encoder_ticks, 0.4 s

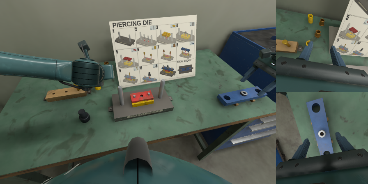R joints 104 61 -119 59 -62 84 -110, 493 -487 932, -6 24 -97, 97 23 0, 78. L joints 99 40 -110 123 -144 80 102, 519 147 980, 78 9 -62, 12 -99 1, 52. Torso joints 378. Base. Head 0 47. Camera 109 0 1306, 68 0 -73, 0 -100 0
3232,2744,694,2724,1341,3007,794,78,3180,2498,801,3448,406,2959,3211,52,378,0,0,2048,2047,2583

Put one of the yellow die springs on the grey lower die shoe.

3230,2743,694,2723,1342,3005,794,78,3146,2589,745,3430,319,2854,3189,52,380,0,0,2048,2048,2582
